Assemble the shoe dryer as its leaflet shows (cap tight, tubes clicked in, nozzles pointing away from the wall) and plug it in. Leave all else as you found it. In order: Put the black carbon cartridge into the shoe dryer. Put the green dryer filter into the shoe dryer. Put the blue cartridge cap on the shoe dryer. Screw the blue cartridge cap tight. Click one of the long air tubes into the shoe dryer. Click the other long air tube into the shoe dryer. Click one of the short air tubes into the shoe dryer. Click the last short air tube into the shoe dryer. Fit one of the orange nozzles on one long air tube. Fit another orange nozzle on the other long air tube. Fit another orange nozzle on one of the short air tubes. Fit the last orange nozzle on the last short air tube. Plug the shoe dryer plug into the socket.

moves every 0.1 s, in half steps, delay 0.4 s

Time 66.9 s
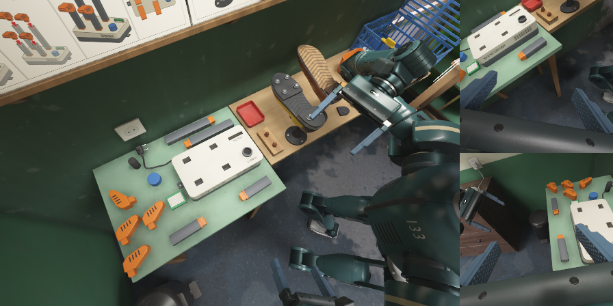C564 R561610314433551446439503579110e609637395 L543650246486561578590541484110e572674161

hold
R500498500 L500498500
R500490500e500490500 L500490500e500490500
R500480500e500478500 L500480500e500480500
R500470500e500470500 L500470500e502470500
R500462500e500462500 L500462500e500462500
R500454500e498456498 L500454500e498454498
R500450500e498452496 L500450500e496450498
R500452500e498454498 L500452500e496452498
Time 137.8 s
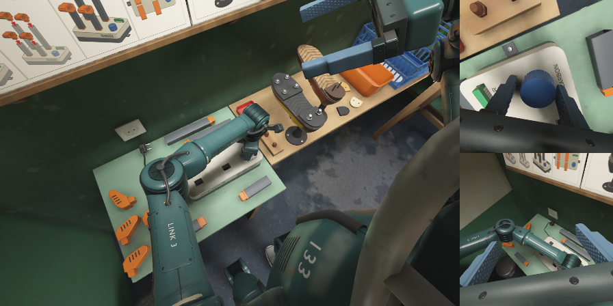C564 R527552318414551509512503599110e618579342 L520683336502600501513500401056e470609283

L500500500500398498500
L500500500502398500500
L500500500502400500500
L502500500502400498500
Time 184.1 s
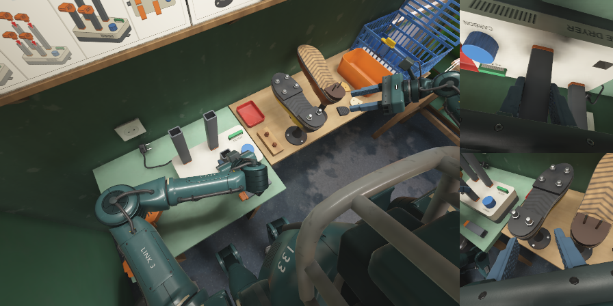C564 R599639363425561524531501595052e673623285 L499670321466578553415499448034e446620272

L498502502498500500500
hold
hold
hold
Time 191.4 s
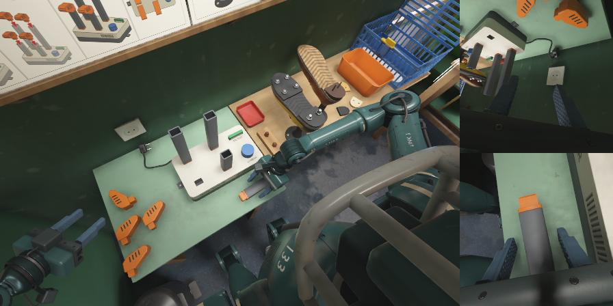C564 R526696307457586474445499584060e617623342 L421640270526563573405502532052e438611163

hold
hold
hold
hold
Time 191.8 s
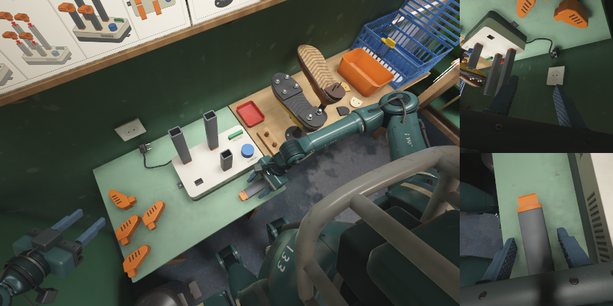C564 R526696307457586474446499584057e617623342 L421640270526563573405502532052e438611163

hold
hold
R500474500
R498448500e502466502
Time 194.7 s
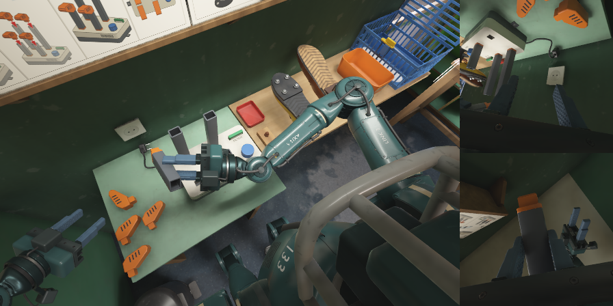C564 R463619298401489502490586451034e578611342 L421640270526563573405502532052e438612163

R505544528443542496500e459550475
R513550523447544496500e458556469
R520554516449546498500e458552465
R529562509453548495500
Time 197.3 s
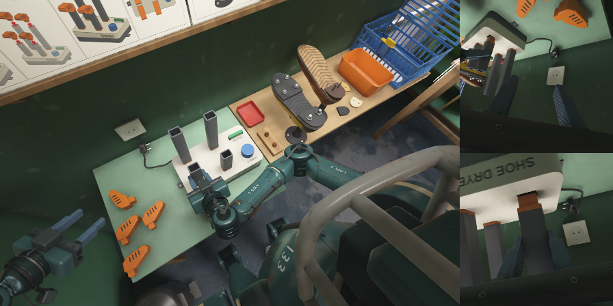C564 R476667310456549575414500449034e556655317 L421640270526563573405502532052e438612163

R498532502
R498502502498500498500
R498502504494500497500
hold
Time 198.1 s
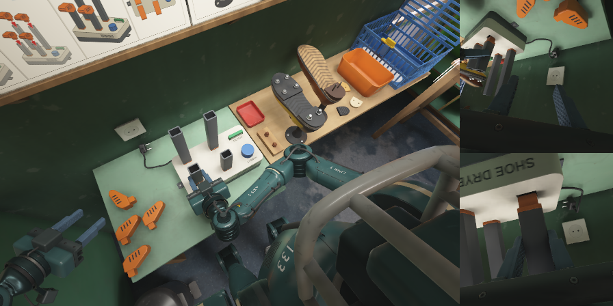C564 R476667310456549575414500450034e556655317 L421641270526563573405502532052e438612163

R500500500498498498500
R500498500
R500498498496498498500
R502500496
R502504496498500498500
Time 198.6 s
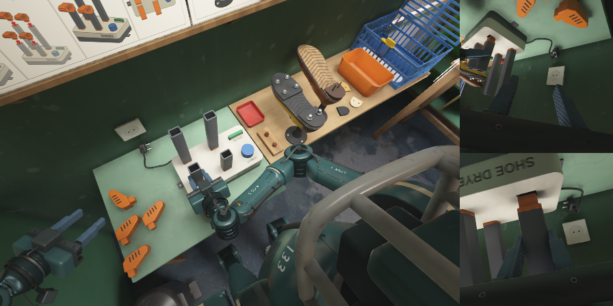C564 R476667310456549575414500449034e556655317 L421640270526563573405502532052e438612163

R500508498
R500510500
R500512500
R500512500
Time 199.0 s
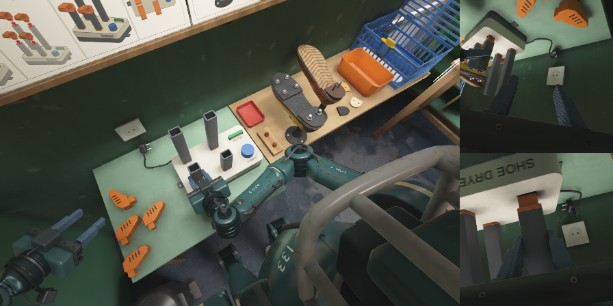C564 R477667310455551574414499448034e556655317 L421640270526563573405502532052e438612163

R500510498
R500510500
R502510500
R502510500
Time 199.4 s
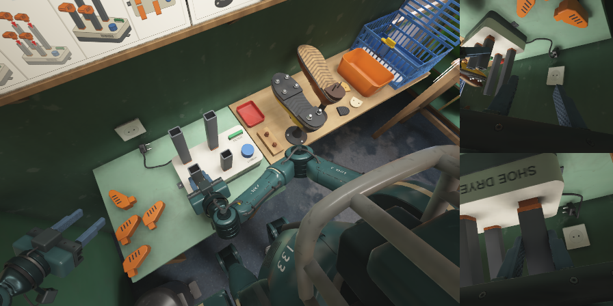C564 R476669310456552573414500449034e557656317 L421640270526563573405502532052e438612163

R500512498
R500516498
R500500500500500500500
R500500500496500498500
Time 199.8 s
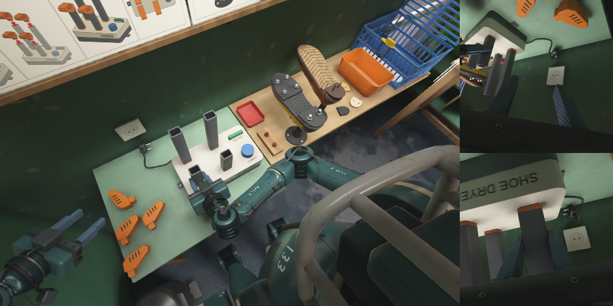C564 R476671310456551574414500449034e557657316 L421640270526563573405502532052e438612163

R498502502496500498500
R500502500
hold
hold
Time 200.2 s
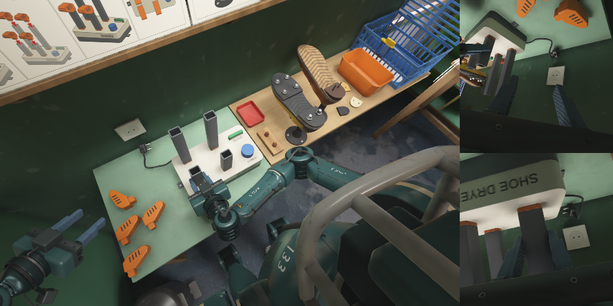C564 R476671309455550574414500449034e557657316 L421640270526563573405502532052e438611163

hold
R500506500
R500510500498500498500
R500516500
R500520500
R500524500
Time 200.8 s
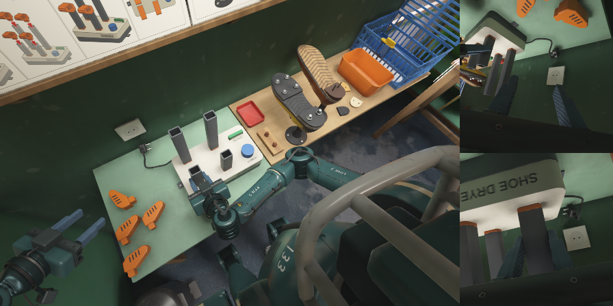C564 R476671310455551574414499449034e557657316 L421640270526563573405502532052e438612163

R500528500
R500534500
R498502502498500500500
R500502502496500498500
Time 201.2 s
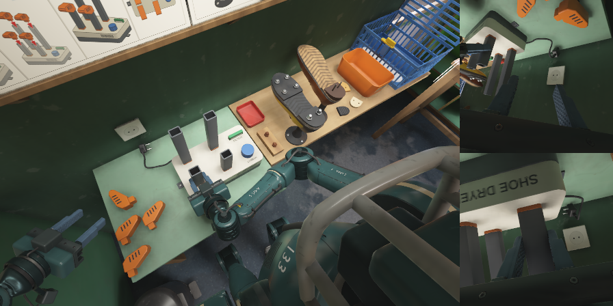C564 R476671309455550574414500449034e558658316 L421640270526563573405502532052e438611163

hold
hold
hold
hold
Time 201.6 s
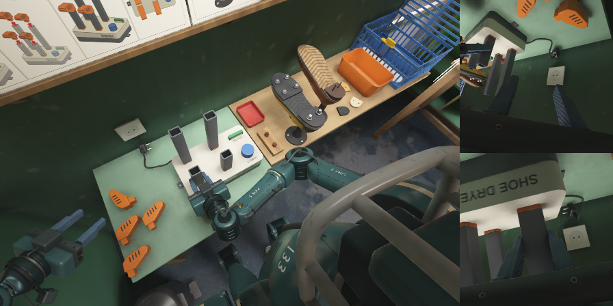C564 R476671309455549575414500449034e558658316 L421641270526563573405502532052e438612163

hold
R500498500496500496500
R500494500
R500490502
R500500500500500500500
hold
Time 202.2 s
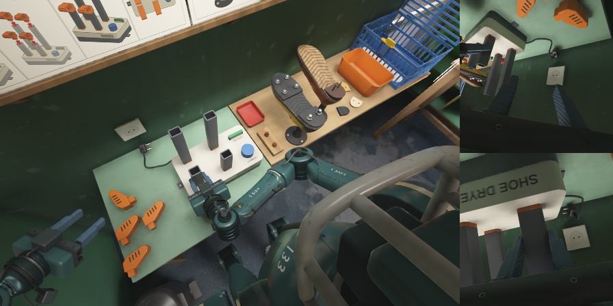C564 R476671309455550574414500449034e557658316 L421640270526563573405502532052e438612163

hold
hold
hold
hold
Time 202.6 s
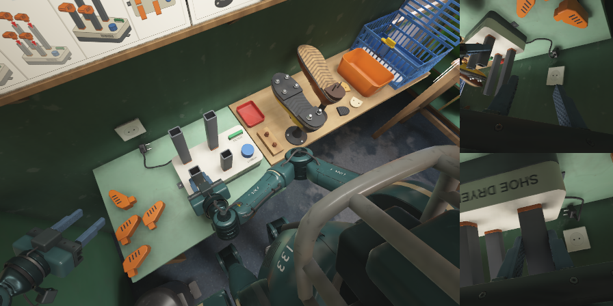C564 R476671309456551574414500449034e557658316 L421640270526563573405502532052e438611163

R500500502498500500518
hold
hold
hold
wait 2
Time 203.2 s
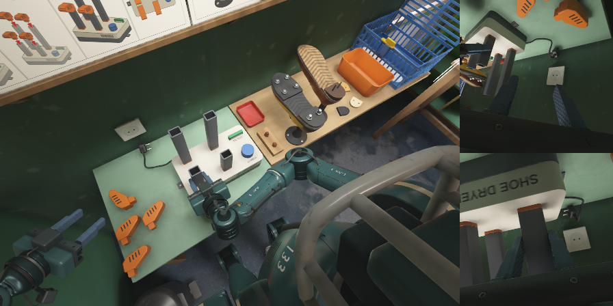C564 R476671310456552574414500449044e558658316 L421640270526563573405502532052e438612163

R505496491 L502504502496496496519
R515484474498500498500 L504516504486488485500
R522472467 L508524503479484478500
R521466475500502502500e494508487 L508526503477482476500
R518464486500504504500e510560445 L508524503477482476500
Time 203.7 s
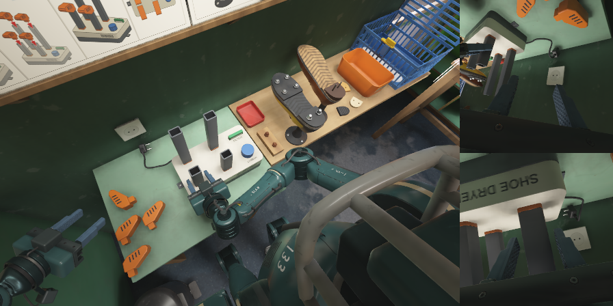C564 R477671309456552573414500449052e558658316 L421640270526563573405503532052e438611163

R521466494500506504500e517584418 L508524503475482479500
R529456511503510506500e514560432 L511530505471476475500
R533432541508516513500e509532459 L513542505460464466500
R536414564508520519500e505520471 L515548504451454461500
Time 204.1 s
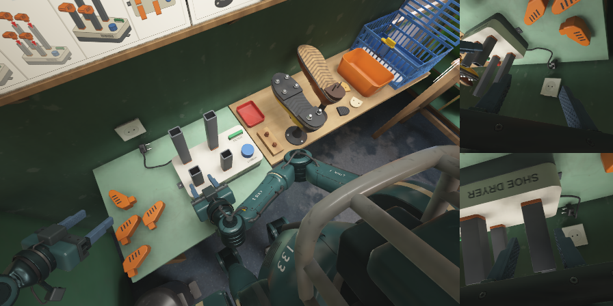C564 R481665304456552573414499449052e557664310 L423645271528570566404521518071e436610166

R537408578508524521500e497510478 L515548504448450464500
R538410582509526523500e490494501 L510546503446446470500
R538410582509524523500e489478527 L506542501447442476500
R539408580509524523500e488468540 L506540499448440482500
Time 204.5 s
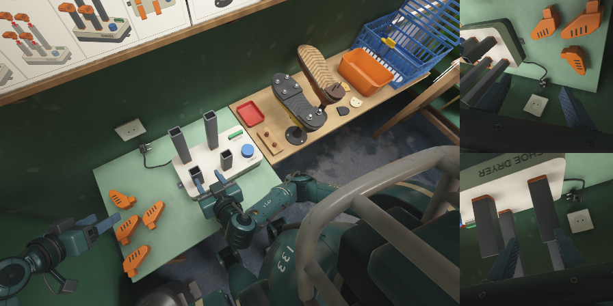C564 R487653308459547578410493456052e559673299 L425653271531580552410543487071e431611173

R543410578509524523500e488464540 L504536498448438488500
R549412575507524523500e490466537 L500534498451434494500
R557412572507526525500e492464537 L498530498452434500500
R562414567507526525500e496462539 L496526498454432505500
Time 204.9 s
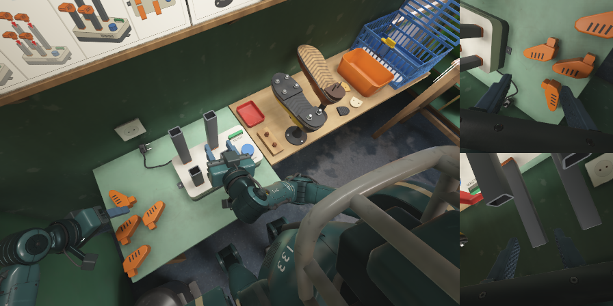C564 R496633326466536587406479472052e557669302 L427663271531590530436543436071e425614184

R570416562507526525500 L494522499457430511500
R575420558505526528500e488472516 L492520499460430517500
R583424555505526528500e485474512 L490516499464432522500
R588426548505526528500e493466525 L488510499469432528500
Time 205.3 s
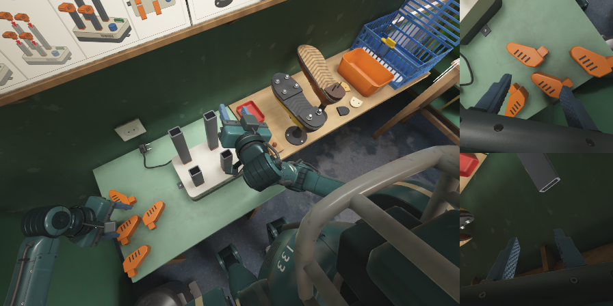C564 R507613342478527594408463489052e555661311 L427670271523597507478512403071e422617195

R596430543503526528500e502460534 L486506502472430533500
R601436539503524528500e504458532 L486504504476430537500
R605442534503524528500e490464515 L487502506481432540500
R608446530501526530500 L484506504483436542500
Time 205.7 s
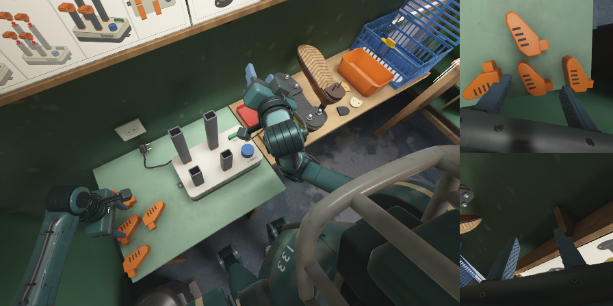C564 R524596354491520598417445504052e553654315 L424674270510599486530484406071e420620205

R610454526500526532500 L484514500484440540500
R615462521498526534500e499454522 L488528497490456531500
R621472516498526536500e494454515 L493536495496478517500
R620482510496526537500e498454516 L497534492
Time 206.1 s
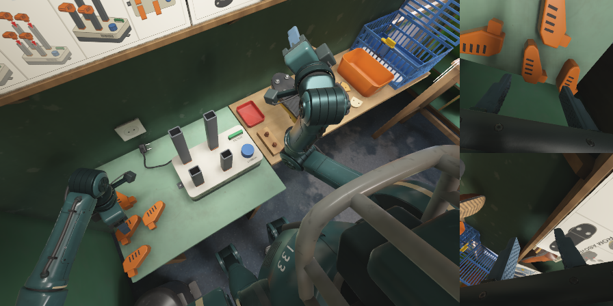C564 R544583362503518598431430515052e553647320 L422674271494596471572484432071e419621213

R621496504494526537500e495450513
R623508498492524539500e495452513 L500504500
R620522494491522543500e499444512
R617534488489522546500e497438508
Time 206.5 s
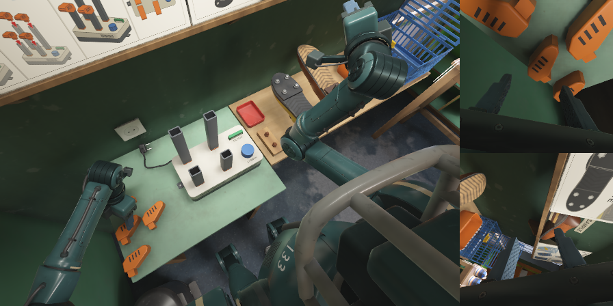C564 R570575367516522596456415527052e552637324 L419680271484590459592498460071e420624220

R609550485486522550500e503436510
R597568483482520554500e498428502 Le500500500
R582588478478514557500e496420496
R557602473477510559500e499418492
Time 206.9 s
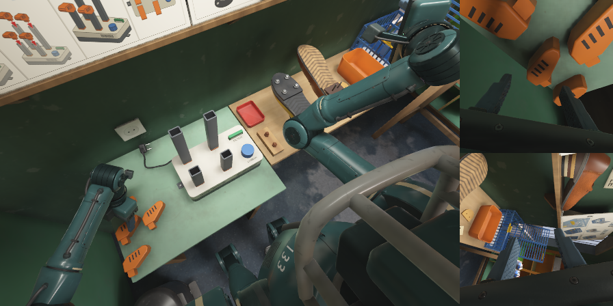C564 R596576367524534591489408537052e551625327 L419682270484590460592499460071e420624219

R533610470475506559500e503418490
R504610467473500560500e509416487
R476602467473492560500e514416484
R452592467474488555500e516420478
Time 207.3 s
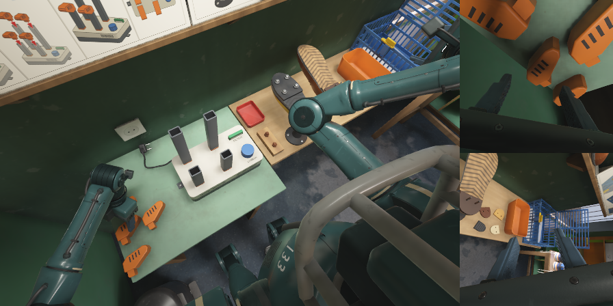C564 R620594362514557581536421549052e551605328 L419682270484590460592499460071e420624219

R434582465474484553500e515424474
R424574467475482549500e519428474
R424564469479480545500e528432477
R435550473484484538500e534442484
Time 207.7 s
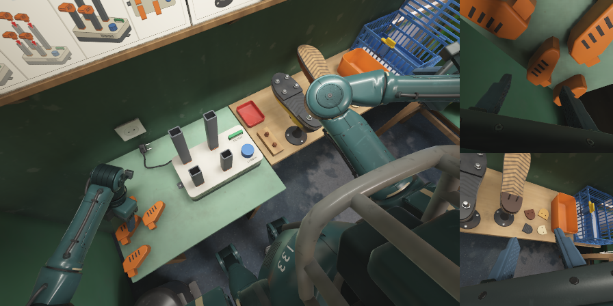C564 R618617356482571568563455563052e554587324 L419682270484590460592499460071e420624219

R454534481489488527500e531458490
R473520489492492515500e523472493
R487508495
R498502498
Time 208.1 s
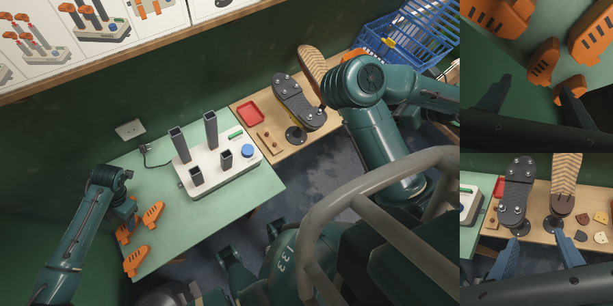C564 R604631350451569553564487576052e558575320 L419682270484590460592499460071e420624219

hold
hold
L501518494
L501536490
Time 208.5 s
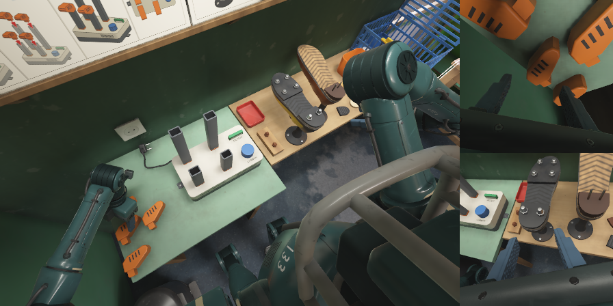C564 R597636347439564546560500580052e563568318 L419682270484590460592499460071e420624219

L499546488
L499546488
L499542490
L497536492
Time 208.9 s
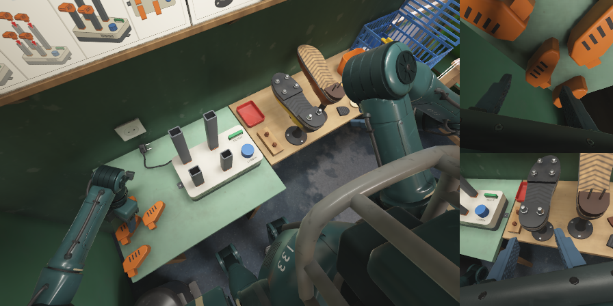C564 R597636347439564546560500580052e563569318 L419685269484590459592498460071e420625219

L497528494
L497522494
L498512496
hold
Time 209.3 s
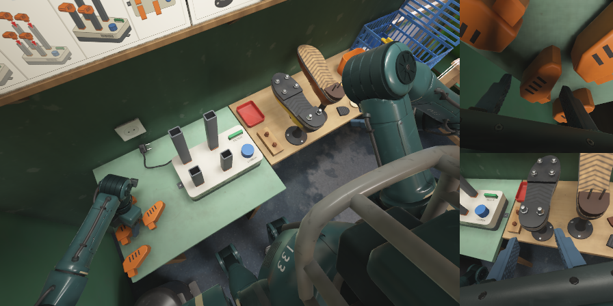C564 R597636347439564546560500580052e563569318 L419694267484590459592499460071e420628217

hold
L500500500498500500460
hold
hold
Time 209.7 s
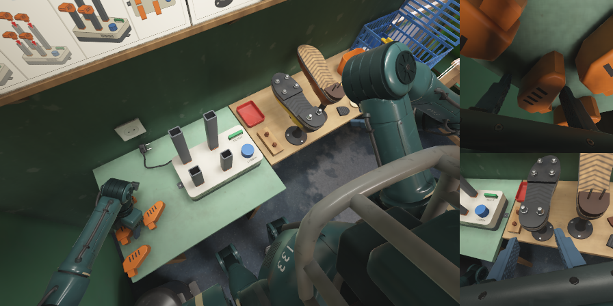C564 R597636347439564546560500580052e563569318 L418698266484590460592499460071e421629217

hold
hold
hold
hold
hold
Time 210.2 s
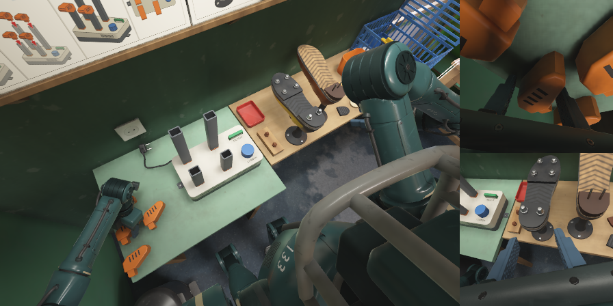C564 R597636347439564546560500580052e563569318 L418698266484590459592498460049e421629217

L500476500
L502450502502500500500
L508430503504504500500e494470487
L519420504508506497500
L537416506515512492500
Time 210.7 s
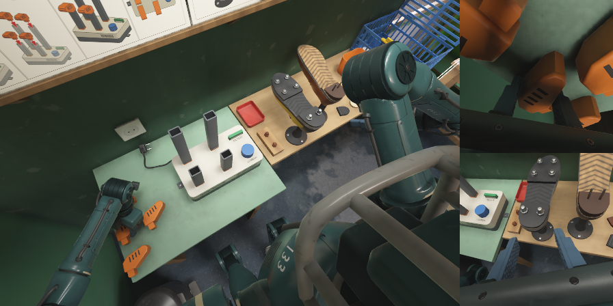C564 R597636347439564546560500580052e563569318 L418698266484590459592498460043e421629217

L555416510523522487500
L572416516528528483500
L583414523534532480500
L588414532540534479500
